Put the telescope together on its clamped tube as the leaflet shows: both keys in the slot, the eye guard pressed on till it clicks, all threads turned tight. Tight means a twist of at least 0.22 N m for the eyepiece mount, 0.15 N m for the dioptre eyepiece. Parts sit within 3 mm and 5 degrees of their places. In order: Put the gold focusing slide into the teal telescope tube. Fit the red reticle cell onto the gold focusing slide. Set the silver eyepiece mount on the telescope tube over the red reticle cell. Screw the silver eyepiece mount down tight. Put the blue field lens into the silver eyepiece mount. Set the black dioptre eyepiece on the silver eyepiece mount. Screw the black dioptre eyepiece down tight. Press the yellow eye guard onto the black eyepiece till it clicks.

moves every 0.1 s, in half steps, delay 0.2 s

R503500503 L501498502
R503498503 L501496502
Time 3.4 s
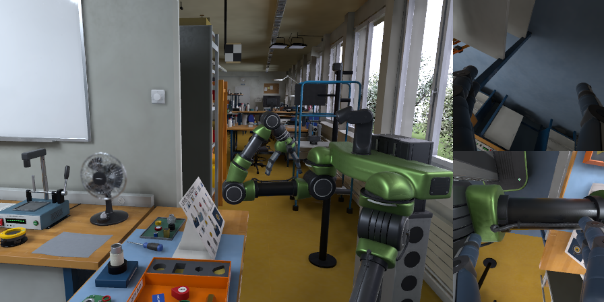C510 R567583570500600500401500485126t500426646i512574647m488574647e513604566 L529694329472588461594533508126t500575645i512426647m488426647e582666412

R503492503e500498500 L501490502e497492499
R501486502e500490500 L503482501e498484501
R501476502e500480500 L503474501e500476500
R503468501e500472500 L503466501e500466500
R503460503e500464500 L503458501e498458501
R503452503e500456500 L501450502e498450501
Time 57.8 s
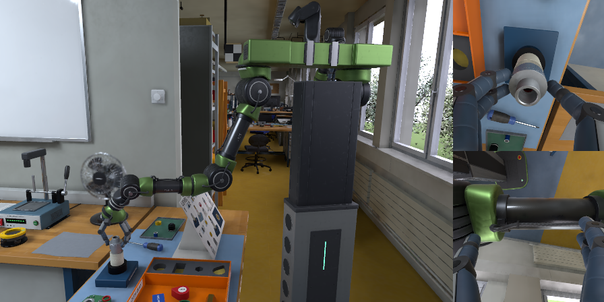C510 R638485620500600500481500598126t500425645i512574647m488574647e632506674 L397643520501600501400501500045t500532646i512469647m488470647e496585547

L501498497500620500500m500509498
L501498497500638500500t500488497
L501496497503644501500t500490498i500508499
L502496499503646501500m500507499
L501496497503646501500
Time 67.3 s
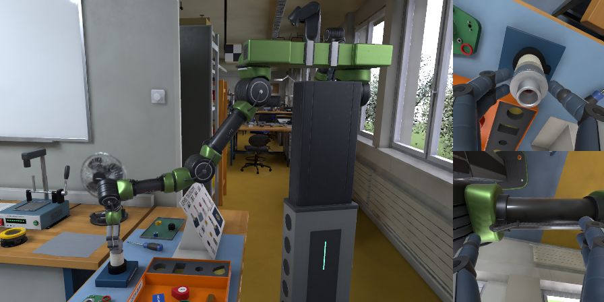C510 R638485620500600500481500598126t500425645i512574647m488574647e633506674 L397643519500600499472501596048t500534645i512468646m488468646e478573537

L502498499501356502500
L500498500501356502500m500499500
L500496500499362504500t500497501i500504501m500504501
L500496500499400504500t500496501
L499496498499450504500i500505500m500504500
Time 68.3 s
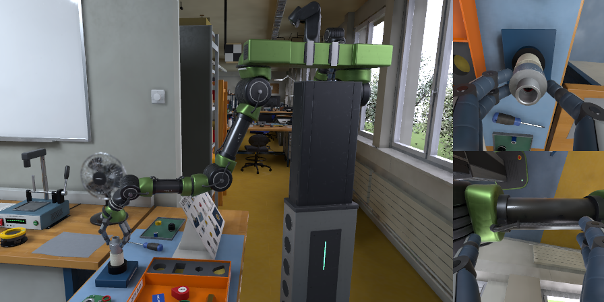C510 R638485620500600500481500598126t500425645i512574647m488574647e632506674 L397643520501600500404501529041t500530645i512472646m488472646e494584546

L502496499503646501500t500490498i500507499m500507499
L502496499503648501500
L502496499504648501500t500489498i500508499m500508499
L501496497504648501500
L504496499504640499500
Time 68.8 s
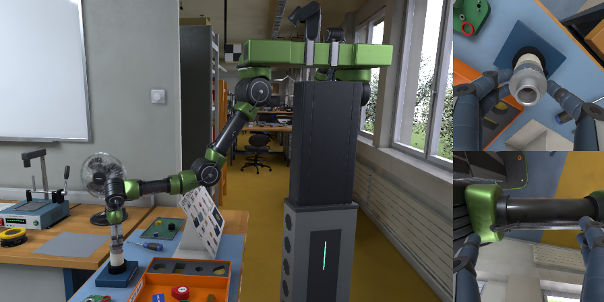C510 R638485620500600500481500598126t500425645i512574647m488574647e632506674 L398643520500600498473502596041t500530645i512472647m488472647e481575538

L502496499504602499500t500490498i500506498m500506498
Lt500491499i500505499m500505499
hold
hold
L504496499500504500500
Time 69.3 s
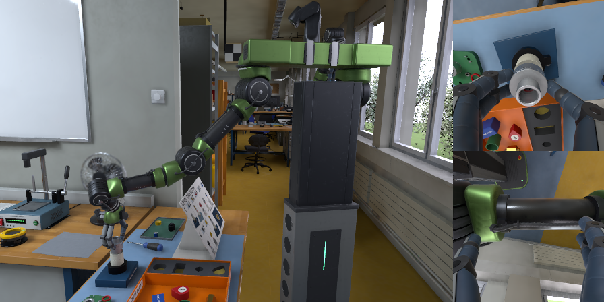C510 R638484620500600500481500598126t500425645i512574647m488574647e632506674 L398643520500600500534500594041t500531645i512472646m488472646e469565535

Lt500492498i500505499m500505499
L502498499t500493498i500504499m500504499
Lt500497499i500502499m500502499
Lt500500501i500501500m500501500
L502498499500478500500t500502500i500499500m500499500
L501498497500434500500t500503500i500497500m500497500
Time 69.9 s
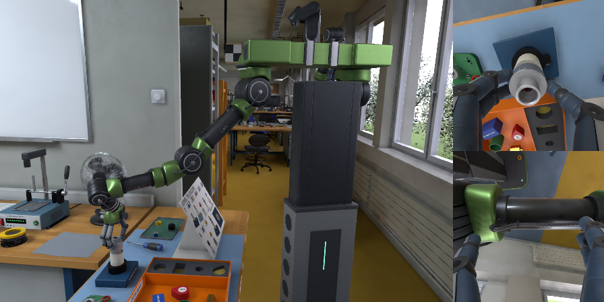C510 R638484620500600500481500598126t500425645i512574647m488574647e632506674 L398643520500600500536500593042t500531645i512471647m488471646e468564535

L501500497500394500500t500504500i500496500m500496500
L504498499500370500500t500503500i500496500
L504496501503360501500m500497500
L504496501503356501500
L504496501501356502500
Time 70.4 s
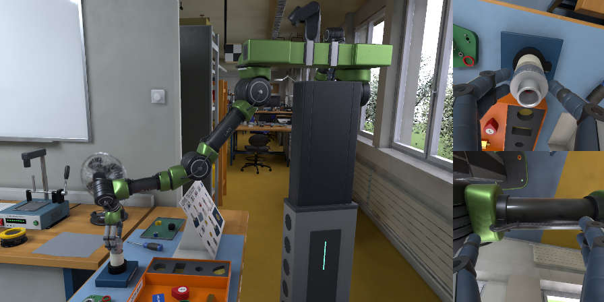C510 R638484620500600500481500598126t500425645i512574647m488574647e632506674 L397643519501600499482501598051t500535646i512467647m488467647e480574537

L502498499501356502500
L502498499501356502500
L500498500499356504500t500499500
L500498500499380504500t500495500i500505500m500505500
L498498501499422504500
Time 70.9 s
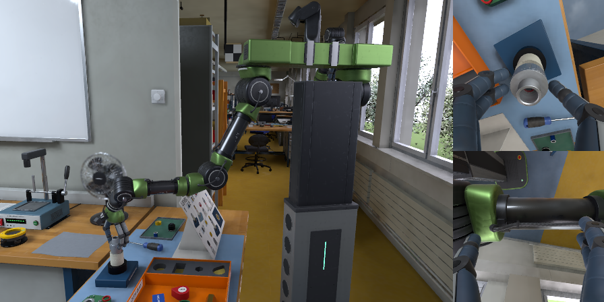C510 R638485620500600500481500598126t500425645i512574647m488574647e632506674 L398643519502600500407502537052t500536646i512466647m488466647e494584546

L499498498499486503500t500495500i500505500m500505500
L501498497498552501500t500492498i500505499m500505499
L503498497498602501500t500487496i500510498m500509498
L501498497500630500500t500485495i500512497m500511497
L502496499503642501500t500487497i500509498m500508498
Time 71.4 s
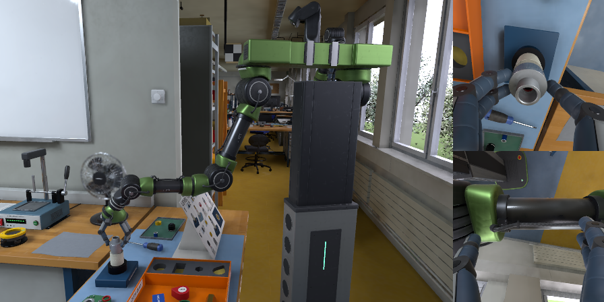C510 R638485620500600500481500598126t500425645i512574647m488574647e632506674 L397643520501600500401501513042t500530645i512471647m488471646e495584546

L502496499503646501500t500489497i500508498
L504496499503646503500t500490498i500507498m500506499
L504496499503646501500
L502496499504646501500t500490498
L501496497504648499500
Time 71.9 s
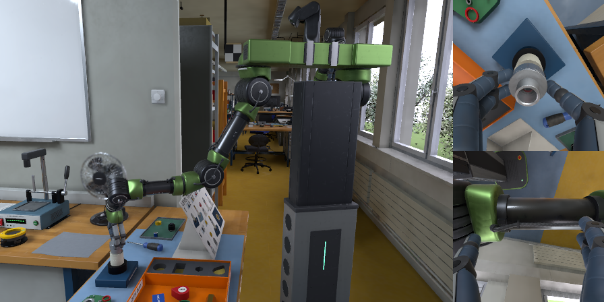C510 R638485620500600500481500598126t500425645i512574647m488574647e632506674 L398644520500600498454502589041t500530645i512472646m488472646e483576539

L502494499504624499500t500495499i500503499m500503499
L504494499504582499500t500499500i500500501m500500501
L502496499502516499500t500501500i500498500m500498500
L502496499502450499500t500503500i500497500m500497500
L502496499500398500500t500503500i500497500m500497500
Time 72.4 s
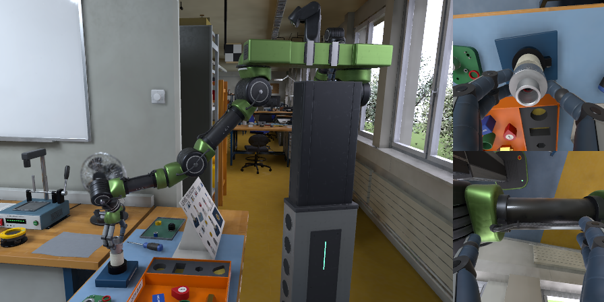C510 R638485620500600500481500598126t500425645i512574647m488574647e632506674 L398643520499600500533500595043t500531645i512471647m488471647e469565535

L504496499502370499500
L504496501502360499500
L504498501503358501500i500498500m500498500
L502498499501356502500
L502498499501356502500
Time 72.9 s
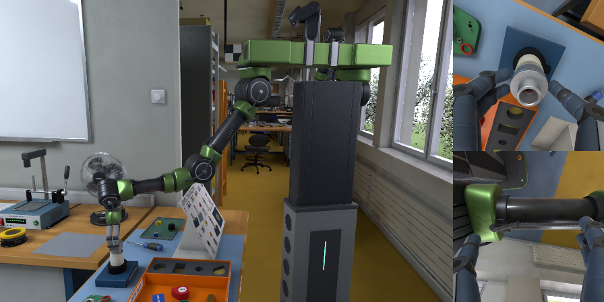C510 R638485620500600500481500598126t500425645i512574647m488574647e633506674 L397643519500600499472501596049t500534645i512468647m488468647e480574537

L502498499501356502500m500499500
L502498499501356502500
L500498500499380504500t500495500i500505500m500505500
L500496500499422504500
L500498500499486504500t500499500i500501500m500501500
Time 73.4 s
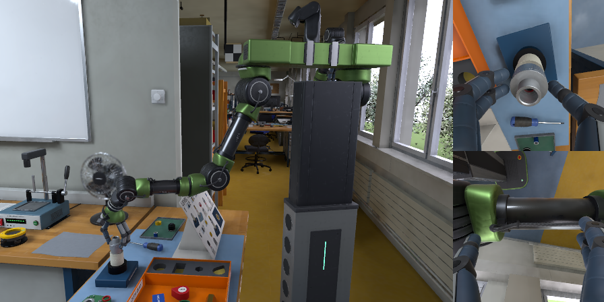C510 R638484620500600500481500598126t500425645i512574647m488574647e632506674 L398643519502600501402502519050t500534645i512467646m488467647e495584547

L502498499498552501500t500494499i500504499m500504499
L503498497498602501500t500485496i500510497m500510497
L501498497500630500500t500479493i500515496m500515496
L501498497503640501500t500481494i500513497m500513497
L504496499503644501500t500481495i500513497m500514497
